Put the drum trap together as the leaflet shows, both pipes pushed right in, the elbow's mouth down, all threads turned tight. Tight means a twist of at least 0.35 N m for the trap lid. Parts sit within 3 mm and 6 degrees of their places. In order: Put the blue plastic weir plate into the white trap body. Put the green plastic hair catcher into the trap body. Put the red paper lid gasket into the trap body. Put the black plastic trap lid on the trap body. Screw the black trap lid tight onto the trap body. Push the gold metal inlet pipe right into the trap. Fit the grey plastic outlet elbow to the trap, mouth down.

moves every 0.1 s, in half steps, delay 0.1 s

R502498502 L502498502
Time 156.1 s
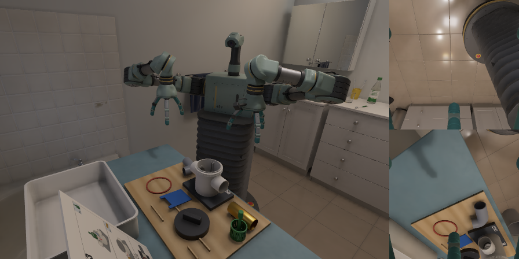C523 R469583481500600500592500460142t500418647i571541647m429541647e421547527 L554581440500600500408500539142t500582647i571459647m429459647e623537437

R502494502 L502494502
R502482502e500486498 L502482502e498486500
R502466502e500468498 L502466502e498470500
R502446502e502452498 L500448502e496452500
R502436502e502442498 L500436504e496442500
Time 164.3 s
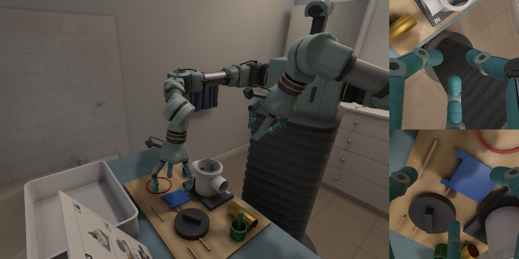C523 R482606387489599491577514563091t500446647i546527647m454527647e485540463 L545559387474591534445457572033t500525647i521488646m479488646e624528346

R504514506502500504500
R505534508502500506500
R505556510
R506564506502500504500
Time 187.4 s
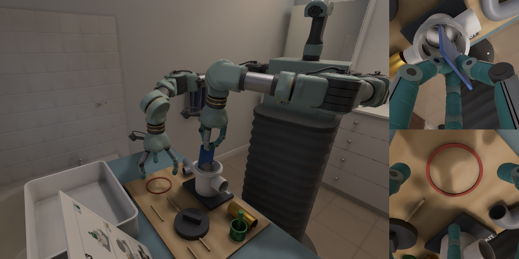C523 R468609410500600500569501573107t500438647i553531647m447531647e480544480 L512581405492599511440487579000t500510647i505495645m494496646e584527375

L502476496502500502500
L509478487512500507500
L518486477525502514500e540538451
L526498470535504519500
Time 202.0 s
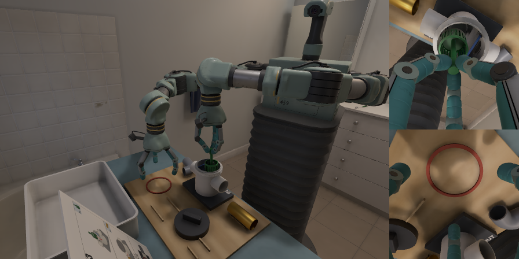C523 R468609410500600500569501573107t500438647i553531647m447531647e480544480 L514585401506600493400505492008t500511646i510494646m488493646e578527383

L504558500
L504548498
L506536498
L506528498
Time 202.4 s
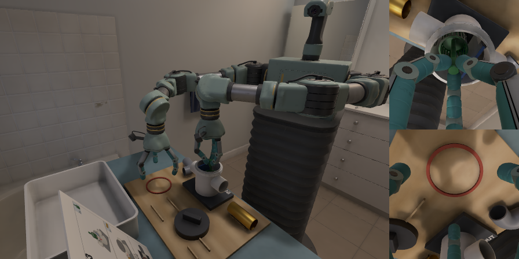C523 R468609410500600500569501573107t500438647i553531647m447531647e480544480 L514594401506600493400505492008t500511646i510494646m488493646e578533382

L506520498
L504514500500498500500
L502508502
L500504504
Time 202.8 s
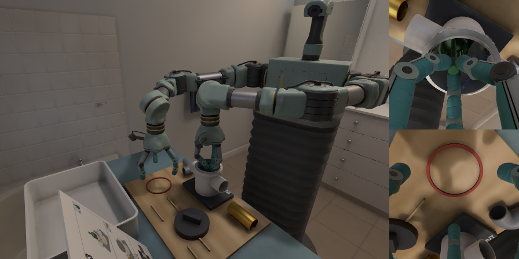C523 R468609410500600500569501573107t500438647i553531647m447531647e480544480 L514598401505600493400505492008t500511646i510494646m488493646e578535382

L500500506i488508493m514507492
L500500506
hold
L502500502
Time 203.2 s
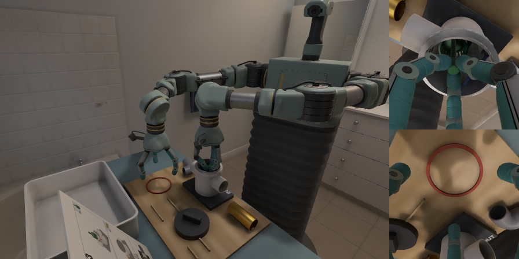C523 R468609410500600500569501573107t500438647i553531647m447531647e480544480 L514599402506600493401505491008t500511646i510494646m488493646e577536383

L506500496
L508502495
L510502495
L510500499
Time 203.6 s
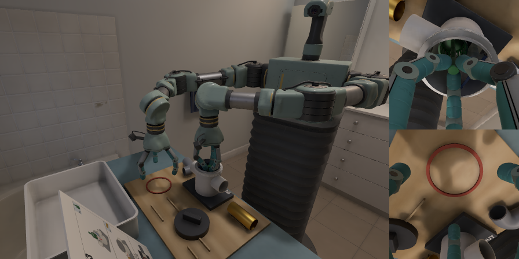C523 R468609410500600500569501573107t500438647i553531647m447531647e480544480 L514599401506600493401505491008t500511646i510494646m488493646e578536383

L508500503
L506500504
L502500504
L502498504
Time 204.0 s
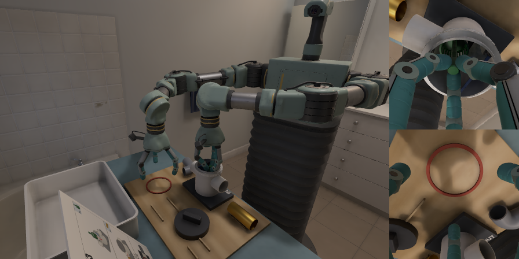C523 R468609410500600500569501573107t500438647i553531647m447531647e480544480 L514599401505600493400505491008t500511646i510494646m488493646e578536382

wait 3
L504498500t500495498i494504497m506504497
L504496500t500500499i499500500m501500500
L506490498t500502500i501499500m499499500
L506482496t500503500i502499500m498499500
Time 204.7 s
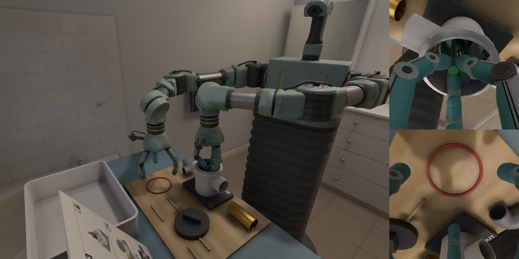C523 R468609410500600500569501573107t500438647i553531647m447531647e480544480 L514599401506600493401505491010t500512646i511493647m487493646e578535383

L508468495t500503500i503498500m497498500e498488500
L511454493502500502500e505480492
L528446478509500509500t500502500i502499500m499499500e534484454
L547444457521498518500t500502500m501500500e569498413
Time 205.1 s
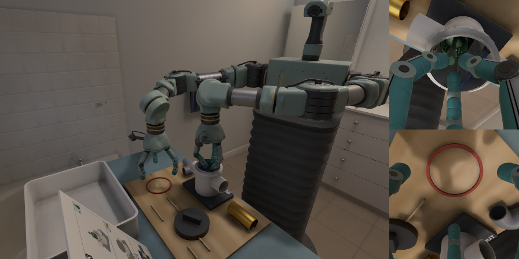C523 R468609410500600500569501573107t500438647i553531647m447531647e480544480 L515594401505600493400505491017t500515646i514492647m485491646e579533380

Re502504496 L577462430538496529500m501501500e622538365
L601482407551494538500e668582346
L614498396557494542500t500501500i501500500
L614504398557494542500
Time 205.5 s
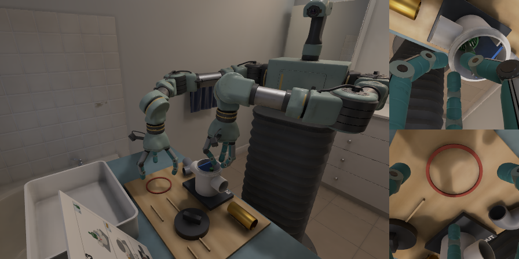C523 R468609410500600499569501573107t500438647i553531647m447531647e480544480 L525589391490599513401492489018t500517646i514492647m485492646e602541358

L595506415547494536500
L573504437536496527500m499500500
L545500463523498518500
hold
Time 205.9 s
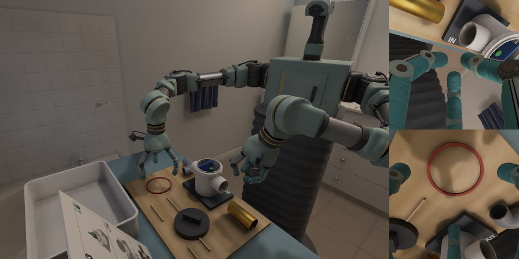C523 R468609410500600500569501573107t500438647i553531647m447531647e480544481 L539590378472589536404477483018t500517646i515492647m485492646e625554348

hold
hold
hold
hold
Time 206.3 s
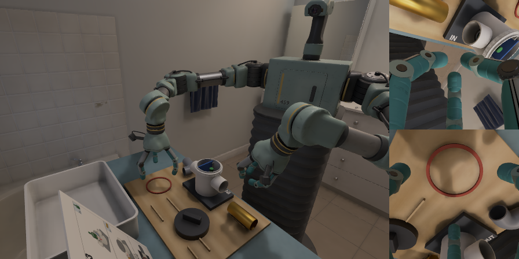C523 R468609410500600500569500573107t500438647i553531647m447531647e480545480 L540590377469587540405475482019t500517646i515492647m485492646e627555347

R506516500 L504498500t500504500i504497500m496497500
R506536500 Lt500513500i511493500m489493500
R506556500 Lt500521500i518489500m482489500
R504564500 Lt500519500i517490500m483490500
R502564500
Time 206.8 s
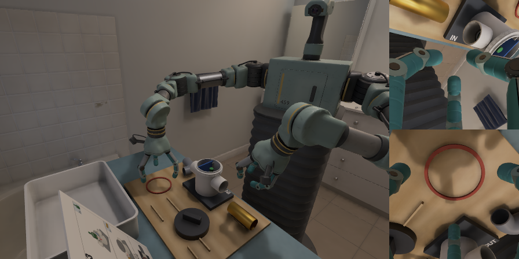C523 R468613410500600500569500573107t500438647i553531647m447531647e481547480 L540590377469587540405475482040t500529647i524486647m476486647e627555347

R502556500 Lt500505500
R504536500500500500500
R504518500
hold
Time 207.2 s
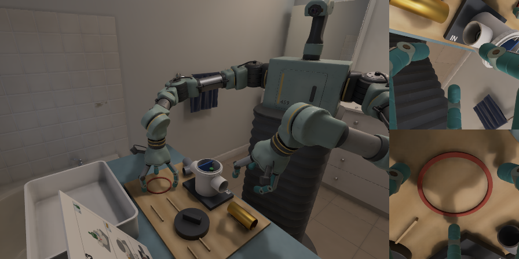C523 R468623410500600500569500573107t500438647i553531647m447531647e482553479 L540590377470587540405475482065t500541647i535480647m465480647e627555347

hold
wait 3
L502498502
L500498502
hold
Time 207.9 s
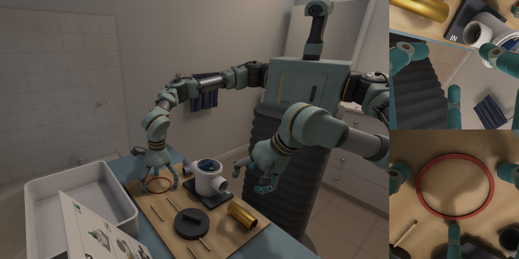C523 R468624410500600500569500573107t500438647i553531647m447531647e482553479 L540590377470587540405475482066t500541647i535479647m465480647e627555347

L502498502
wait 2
Rt500507500i496498500m503498500
Ri495498500m504498500
Ri495498500m504498500
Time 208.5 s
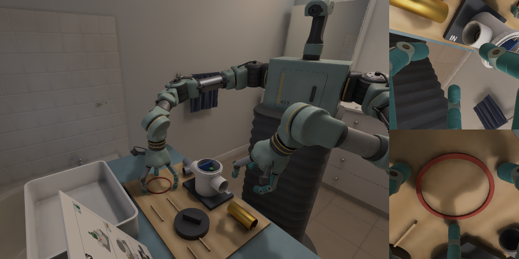C523 R468624410500600500569500573103t500441647i552530647m448530647e482553479 L540590377470587540405475482066t500541647i535479647m465480647e627555347

Rt500502500i495497500m504498500
Ri496497500m504497500
Ri496497500m504497500
Rt500502500i496497500m504497500
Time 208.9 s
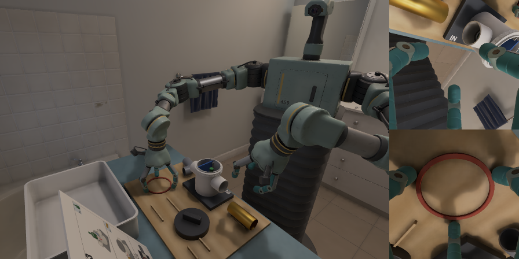C523 R468624410500600500569500573094t500445647i547527646m452528647e482553479 L540590377470587540405475482066t500541647i535479647m465480647e627555347

Rt500503500i495497500m504498500
Rt500503500m504498500
Rt500504500i500501500m500501500
Rt500501500i497499500m503499500
Rt500505499i492496499m508496499
Ri491495499m508495499
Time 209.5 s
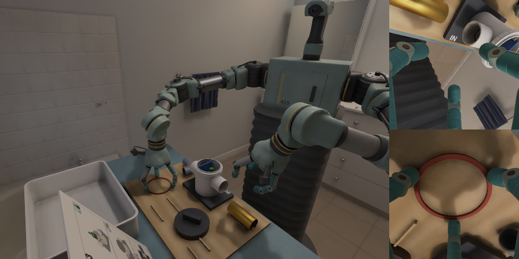C523 R468623410500600500569500573087t500448647i543525646m455526647e482553479 L540590377470587540405475482066t500541647i535479647m465480647e627555347

Rt500506499i491495499m509495499
Rt500507500i491495499m509495499
Rt500506500i490495499m510495499
Rt500506500i489494499m512494499
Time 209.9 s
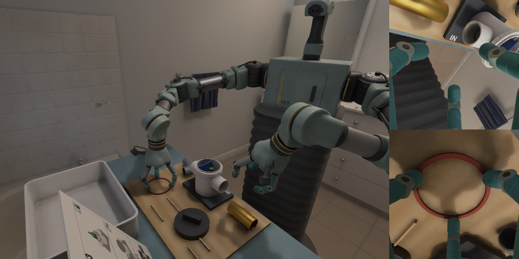C523 R468623410500600500569500573076t500453646i539521646m459523646e482553479 L540590377469587540405475482066t500541647i535479647m465480647e627555347

Rt500507499i487494498m513493498
Rt500508499i486493498m514493498
R502498502t500510499i485492497m515492498
R504480502500498500500t500511499i484492497m516491497
R508458501500492500500t500512498i483491496m517490496
R516430499500476500500m518490496
R528410496500458500500
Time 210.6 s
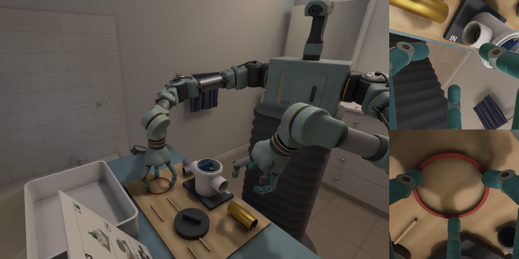C523 R469620410500600500567500574076t500453646i538521646m460523647e481550479 L540590377470587540405475482066t500541647i535479647m465480647e627555347

R545390493502430498500
R559378490502408496500
R577378488502390496500
R593390485502382494500
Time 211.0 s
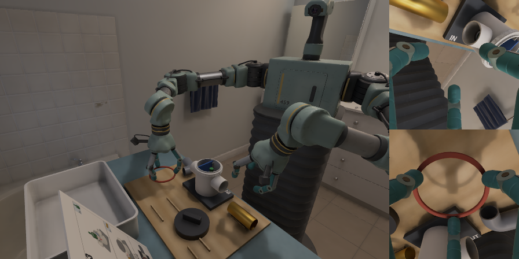C523 R475604409501600501536499593076t500453646i538522646m460523647e480538479 L540590377470587540405475482066t500541647i535479647m465480647e627555347

R616414481500378494500
R630438478500378494500
R638464478500384494500
R634482478500394494500
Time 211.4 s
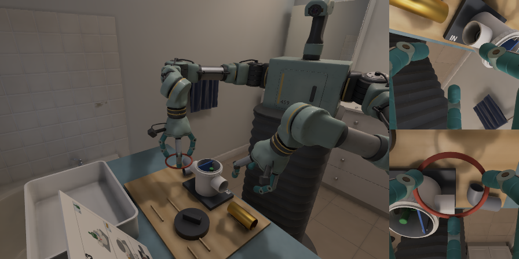C523 R492591406503600502472499596076t500453646i538522646m460523647e482529473 L540590377470587540405475482066t500541647i535479647m465480647e627555347

R614492482498414494500
R587496486498434494500
R555498494498460496500
R528498498
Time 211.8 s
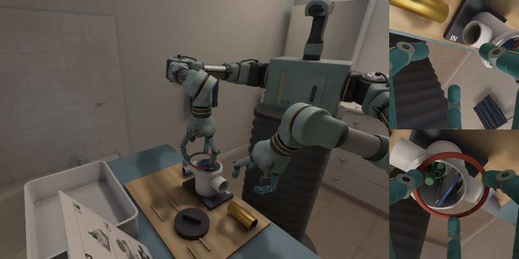C523 R508590403504600503434500575076t500453646i538522646m460523647e484528468 L540590377469587540405475482066t500541647i535479647m465480647e627555347

hold
hold
hold
R502504500
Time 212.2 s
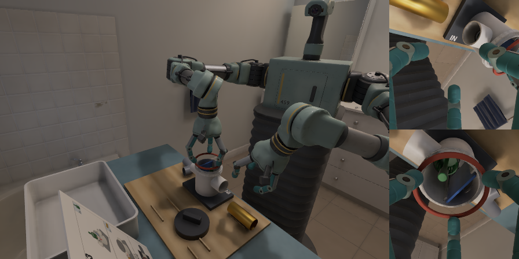C523 R511590402505600503428501569076t500453646i538522646m460523647e484528466 L540590377470587540405475482066t500541647i535479647m465480647e627555347

R500510500502500500500
R500516502
R502518502
R502516502
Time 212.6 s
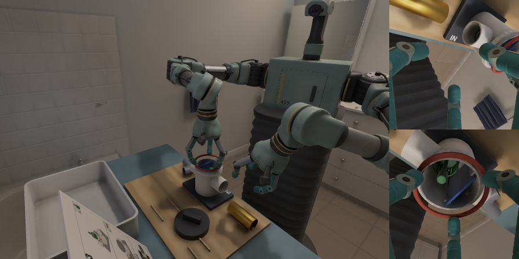C523 R511592402505600504427501569076t500453646i538522646m460523647e484529466 L540590377469587540405475482066t500541647i535479647m465480647e627555347

R504512502
R506508504
R508504507
R510500507
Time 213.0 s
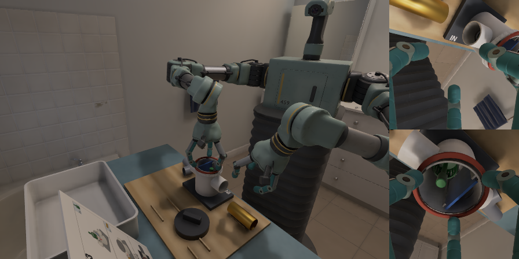C523 R512594402505600504427500569076t500453646i538522646m460523647e484530466 L540590377469587540405475482066t500541647i535479647m465480647e627555347

R510500507
R508500507498500502500
R506502504496500504500
R506502504494500506500
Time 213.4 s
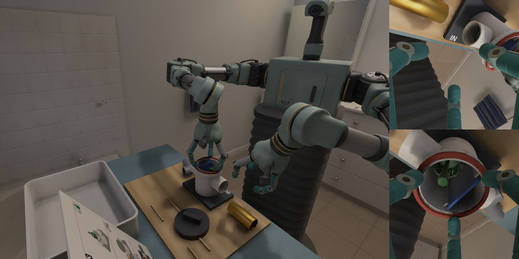C523 R512594403504600504427500569076t500453646i539521646m460523647e484530466 L540590377469587540405475482066t500541647i535479647m465480647e627555347

R506504504493500508500
hold
R504502502498500504500
hold
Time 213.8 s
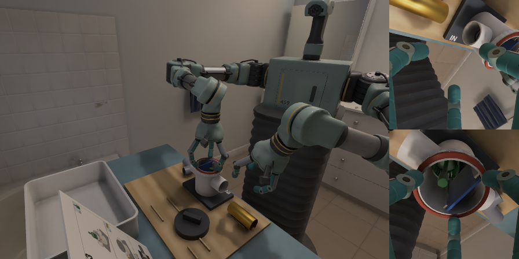C523 R512595403501600500428500569076t500453646i539521646m460523647e484531467 L540590377469587540405475482066t500541647i535479647m465480647e627555347

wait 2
Rt500509499i485492497m514492497
Rt500498501i499500501m502499501
Rt500484501i514509501m487508501
Rt500480500i520512500m481511500
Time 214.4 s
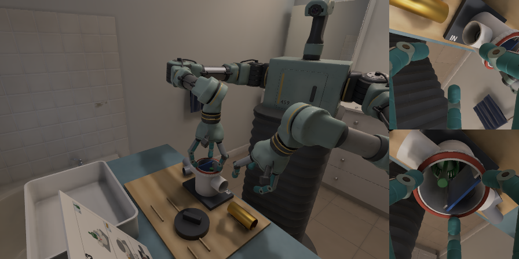C523 R513595403500600500427500569079t500450647i540522647m459524647e484531467 L540590377469587540405475482066t500541647i535479647m465480647e627555347

R502500502t500478499i523514499m478512499
Rt500490499i512508499m489506499
Rt500497499i504503499
Rt500502500m501500500
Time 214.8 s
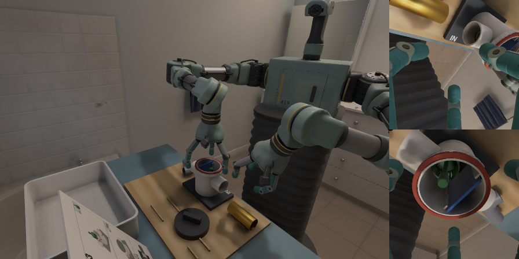C523 R513595403500600501427500569122t500431646i560535647m440534647e484531467 L540590377470587540405475482066t500541647i535479647m465480647e627555347

Ri499499500
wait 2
R502496502
R502492502
R502484502
R502470500
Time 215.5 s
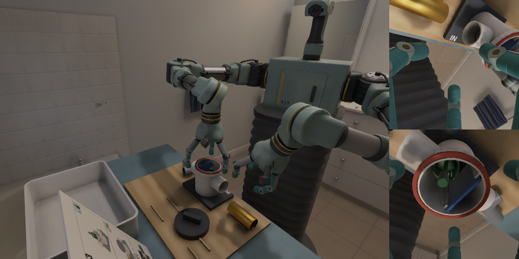C523 R513595403500600501427500569120t500432647i559534647m441534647e484531467 L540590377469587540405475482066t500541647i535479647m465480647e627555347

R502454498
R496452478500496502500
R486464449500488500500
R473482412500480500500
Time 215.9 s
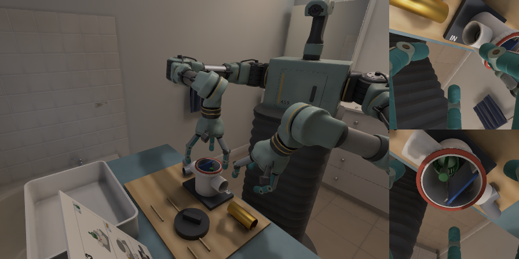C523 R512589402500600500427500568120t500432647i559534647m441534647e485526465 L540590377469587540405475482066t500541647i535479647m465480647e627555347

R461494379500472500500
R454506360500466500500
R455520354498460502500
R458546368498458502500
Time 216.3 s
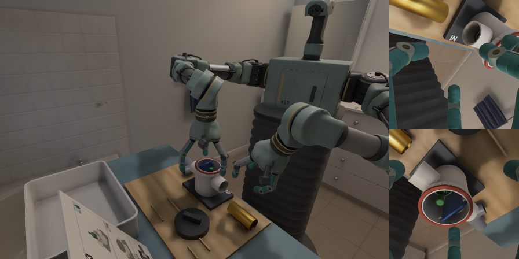C523 R506589383501600501418500557120t500432647i559534647m441534647e493525450 L540590377470587540405475482066t500541647i535479647m465480647e627555347

R468580397498460502500
R477600430498464502500
R487598459498472502500
R492576479498480502500
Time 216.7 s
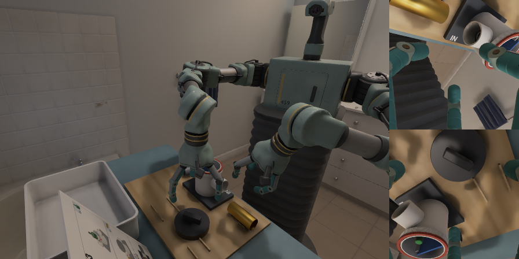C523 R500600367500600501408500538120t500432647i559534647m441534647e503534436 L540590376469587540405475482066t500541647i535479647m465480647e627555347

R496544494
R500520500498494500500
R502506502498498500500
hold
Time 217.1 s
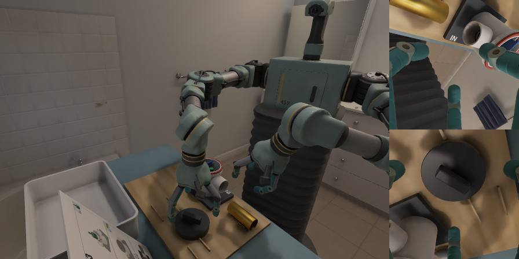C523 R500608365500600501405500532120t500432647i559534647m441534647e505538435 L540590377469587540405475482066t500541647i535479647m465480647e627555347

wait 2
R502496504
R502498504
R502514504
R502534506
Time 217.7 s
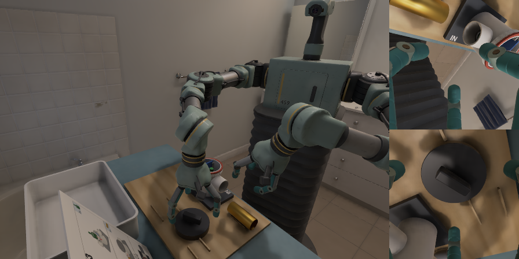C523 R500608365500600500405500532120t500432647i559534647m441534647e505538435 L540590377469587540405475482066t500541647i535479647m465480647e627555347

R502554506
R502564506e515554489
R504564504
R504558504
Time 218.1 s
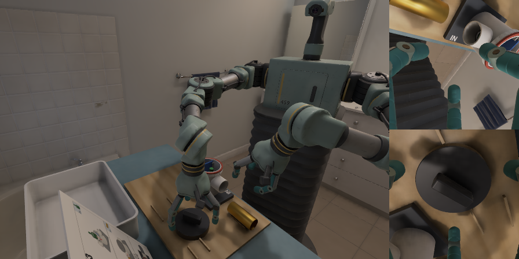C523 R500618365500600500405500532120t500432647i559534647m441534647e505544435 L540590377469587540405475482066t500541647i535479647m465480647e627555347

R504540504
hold
R502506502
hold
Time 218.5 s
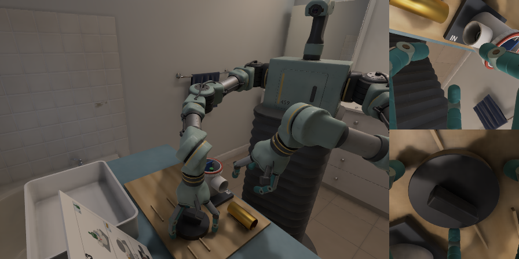C523 R500623365500600500405500532120t500432647i559534647m441534647e506548434 L540590377469587540405475482066t500541647i535479647m465480647e627555347

hold
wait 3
R502496506
hold
hold
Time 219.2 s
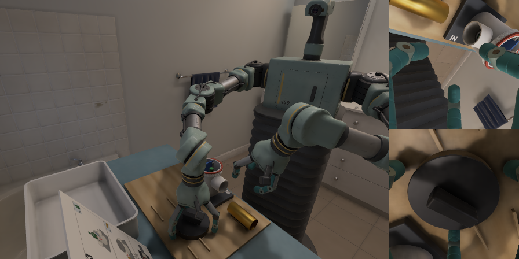C523 R500624365500600500405500532120t500432647i559534647m441534647e506548434 L540590377469587540405475482066t500541647i535479647m465480647e627555347

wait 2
Rt500504500i496498500m504498500
hold
Ri496498500m504498500
Rt500502500i496498500m504497500
